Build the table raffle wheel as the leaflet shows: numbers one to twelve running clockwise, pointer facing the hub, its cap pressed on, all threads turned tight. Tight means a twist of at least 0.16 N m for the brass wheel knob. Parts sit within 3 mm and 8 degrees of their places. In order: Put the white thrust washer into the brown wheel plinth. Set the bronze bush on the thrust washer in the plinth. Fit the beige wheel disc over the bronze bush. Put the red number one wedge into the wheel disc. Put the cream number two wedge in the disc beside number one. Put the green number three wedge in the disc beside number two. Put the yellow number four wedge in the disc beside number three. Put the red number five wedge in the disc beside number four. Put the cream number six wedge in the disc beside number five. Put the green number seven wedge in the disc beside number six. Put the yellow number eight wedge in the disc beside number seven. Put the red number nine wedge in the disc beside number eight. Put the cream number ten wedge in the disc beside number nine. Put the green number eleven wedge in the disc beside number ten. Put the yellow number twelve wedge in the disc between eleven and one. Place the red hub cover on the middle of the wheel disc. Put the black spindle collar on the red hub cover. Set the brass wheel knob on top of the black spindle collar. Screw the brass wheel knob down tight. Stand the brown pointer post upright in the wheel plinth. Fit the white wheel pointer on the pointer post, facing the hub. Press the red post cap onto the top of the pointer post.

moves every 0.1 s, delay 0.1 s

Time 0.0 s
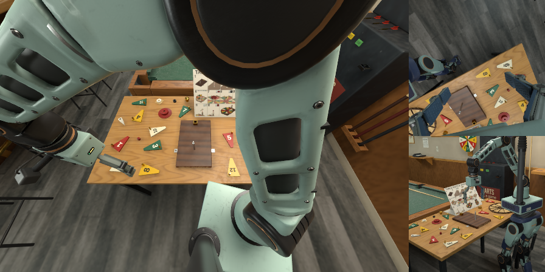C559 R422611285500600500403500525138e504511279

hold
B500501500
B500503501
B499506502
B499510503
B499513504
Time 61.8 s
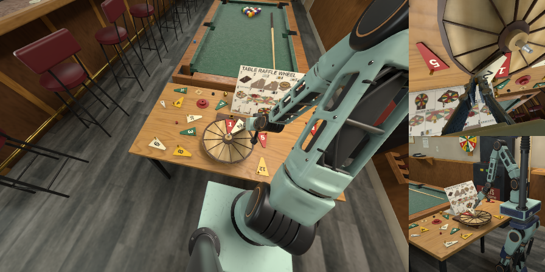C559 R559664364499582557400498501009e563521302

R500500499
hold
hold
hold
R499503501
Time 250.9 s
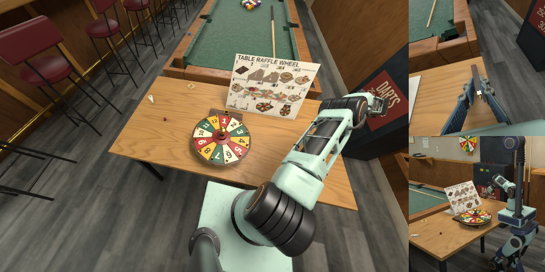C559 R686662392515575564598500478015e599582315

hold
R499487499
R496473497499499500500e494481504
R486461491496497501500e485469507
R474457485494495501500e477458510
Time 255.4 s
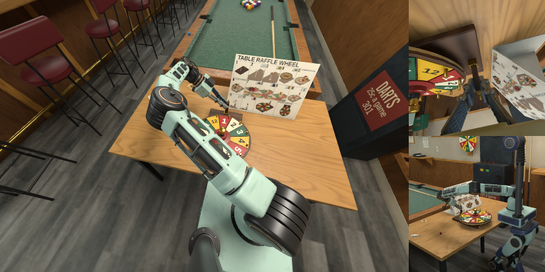C559 R526643384573566482524500597015e472573313

R500507500
R499504500
hold
hold
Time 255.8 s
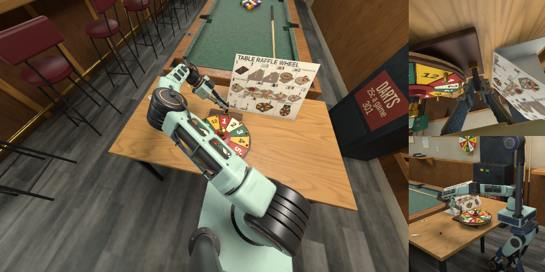C559 R526645384573566482524500597015e472574313

R500503500
R500505500
R500505501
R500505501
hold
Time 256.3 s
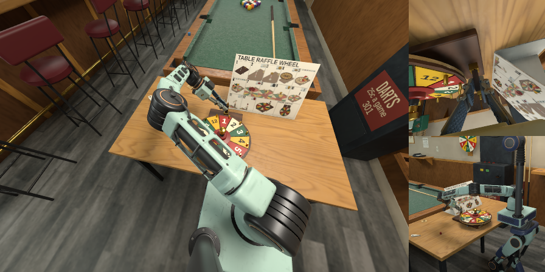C559 R526647384573566482524500597015e472575313

hold
R499502500501500500519
hold
R500501500
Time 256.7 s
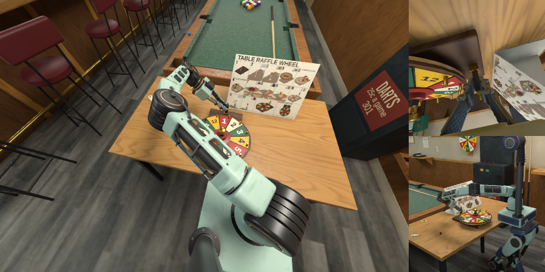C559 R526647384573566482524500597016e472576313

hold
hold
hold
R500487500
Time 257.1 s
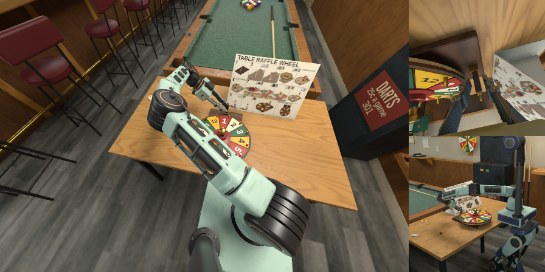C559 R526648384573566482524500597034e472575313

R500473500
R500461500
R500457500
R500461500
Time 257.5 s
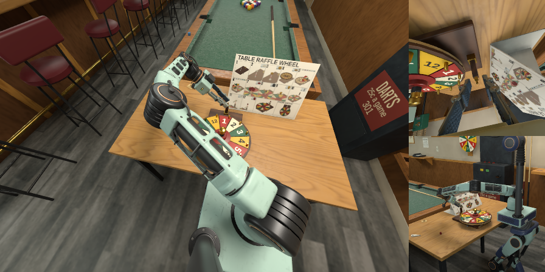C559 R526635384573566482524499597034e472570312

R500471500
R500485500e501497501
R500495500e500501501
Re499503501
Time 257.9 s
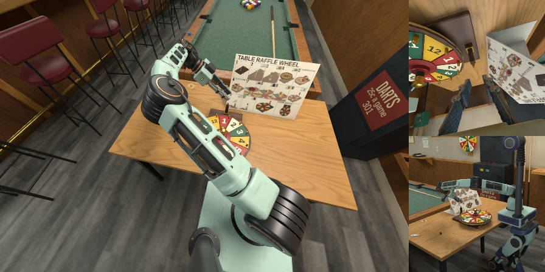C559 R526624384573566482524499597034e473563310

hold
hold
hold
B500502500
B500506500
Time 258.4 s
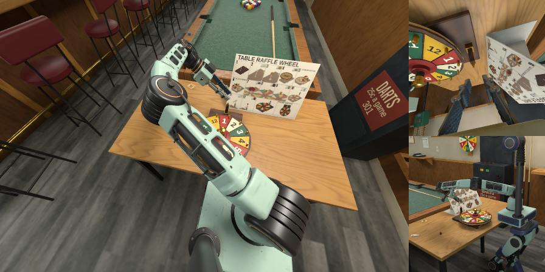C559 R526624384573566482524500597034e473564310

B500511500
B500515500
B500519499
B501522499
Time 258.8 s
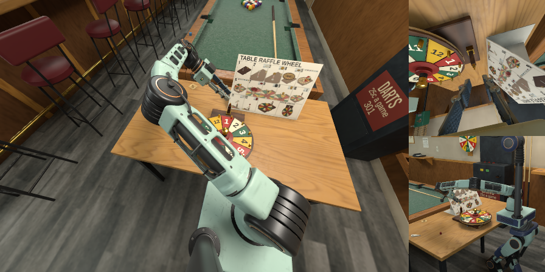C559 R526624384573566482524500597034e473564310

B501525500
B500528500
B500531499
B500534499
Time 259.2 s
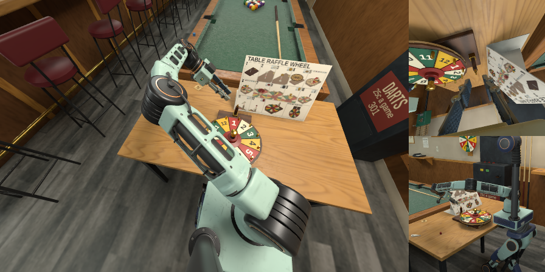C559 R526624384573566482524500597034e473564310

B501535499
B501536499
B500536500
B500537500
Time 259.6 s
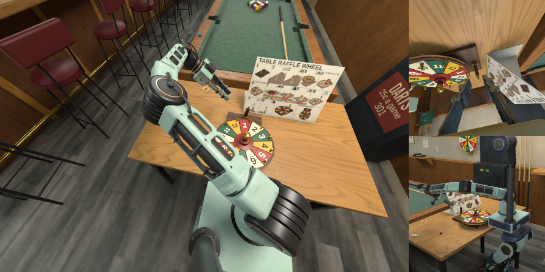C559 R526624384573566482524500597034e473564310

B501537499
B501536499
B500535499
B500534499
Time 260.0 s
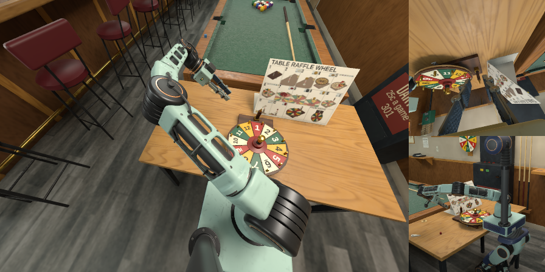C559 R526624384573566482524500597034e473564310

B500531500
B501528500
B501525499
B500523499
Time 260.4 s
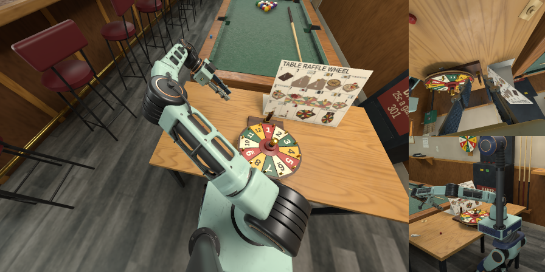C559 R526624384573566482524500597034e473564310

B500519500
B500515500
B500511500
B500507500
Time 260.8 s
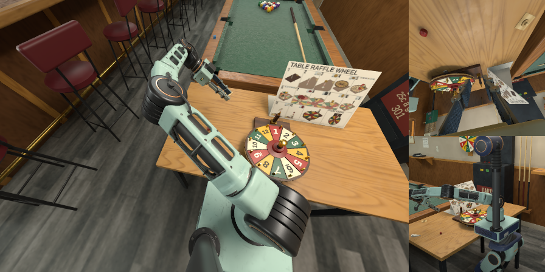C559 R526624384573566482524500597034e473564310

hold
hold
hold
hold
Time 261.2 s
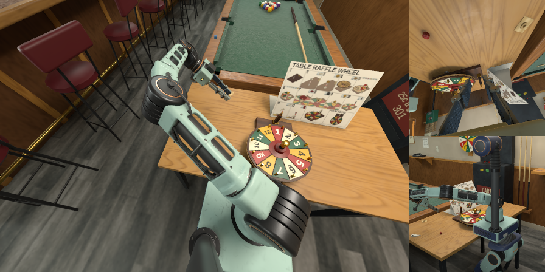C559 R526624384573566482524500597034e473564310

hold
R498498501500492503500
R494496504501483506510
R485498507501474510500
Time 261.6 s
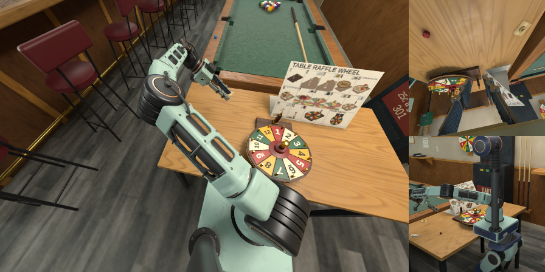C559 R525624385572568488516500599034e472562308

R477504512499465513500
R469510515497460514500
R464515516495458515500
R461518518492457514500
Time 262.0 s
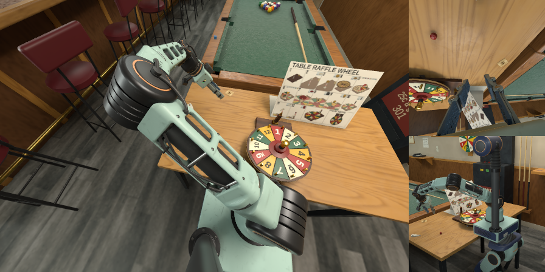C559 R514627391554581521463501593044e471544294

R460519518490457513500
R458521518488456512500
R458521518486456510500
R460522518485457507500
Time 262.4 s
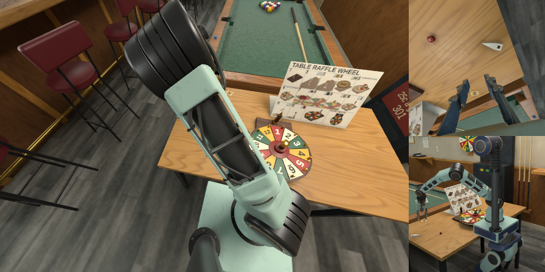C559 R496636398519593531413501549044e486530297

R462523517484458505500e526522543
R465523515484459503500e518534543
R469522512485460501500
R480519508488467499500
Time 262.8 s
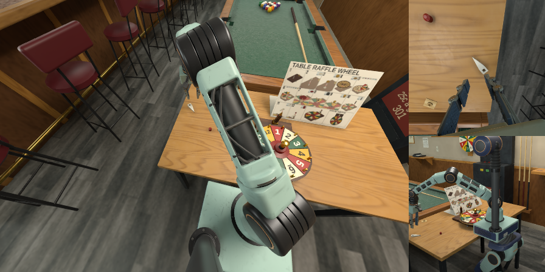C559 R479645405500599513401501488044e498540315

R488515505490474498500
R494511503494483498500
R497509502497491499500
R499505500499496500500
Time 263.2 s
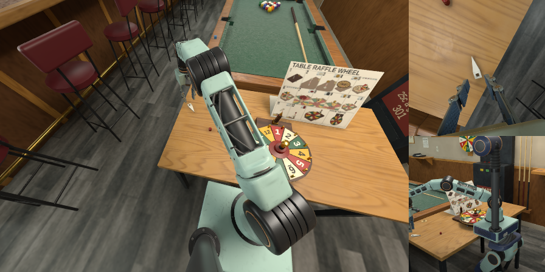C559 R474651407500600501411501454044e500556326

hold
hold
hold
hold
R500509499
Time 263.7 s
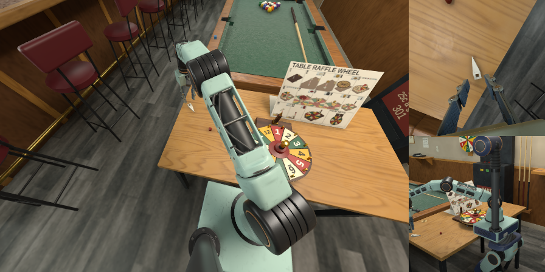C559 R474652407500600500412500453044e500558327

R500518499
R499523499
R499523498500501500500
R500518499
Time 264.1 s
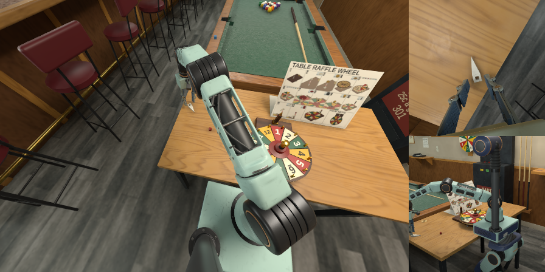C559 R474658407500600500412500453044e499560328

R500512500
R500505500
hold
hold
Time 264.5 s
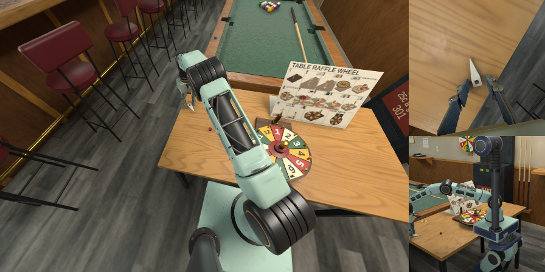C559 R474663407500600500412500453044e499563329

R500501500
R500500500500500500490
R500499500500500500466
hold
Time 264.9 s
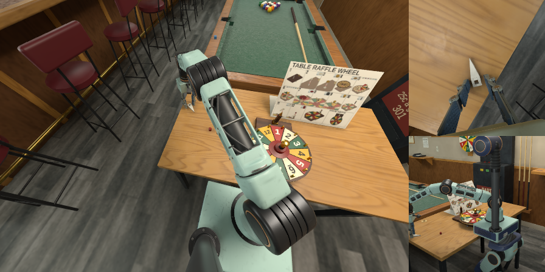C559 R474663407500600500412500453037e499562329

hold
hold
hold
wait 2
R501488500500501500500
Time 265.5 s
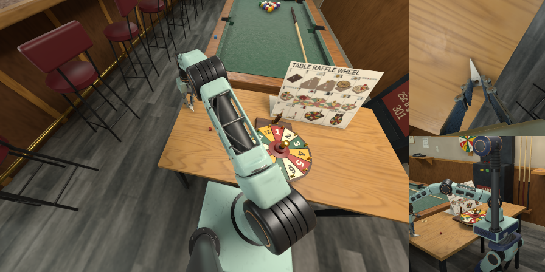C559 R474663407500600500412500453023e499562329

R504476499500503500500
R514465496500505500500
R526461492500506500500
R537460489500507500500
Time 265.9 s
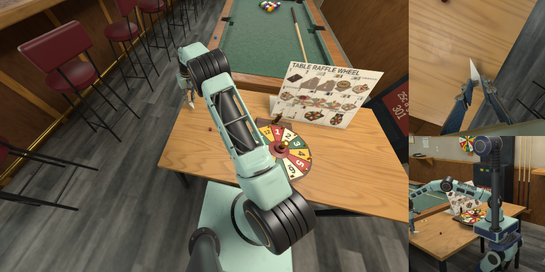C559 R477654406500600500410500457023e501555326

R545463487499508500500
R550468486499508499500e519466484
R551472485499507499500e518471484
R552475485499508500500e520473484
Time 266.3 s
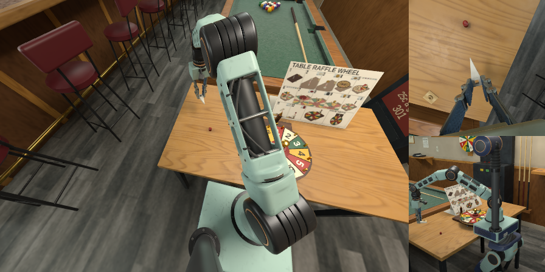C559 R495638400500600501405500468023e509537319

R553477484499508500500
R555479484499507499500
R556481484499507499500
R556483484499508500500
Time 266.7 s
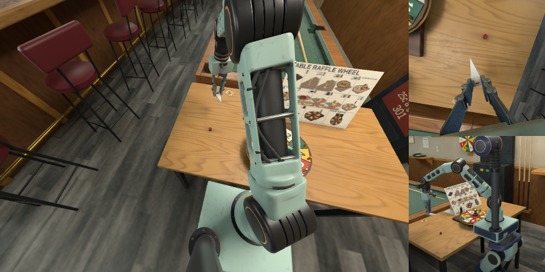C559 R518627393500600501402500479023e518525311

R556485484499508500500
R555486483499507499500
R556488483499507499500
R556490484500507500500
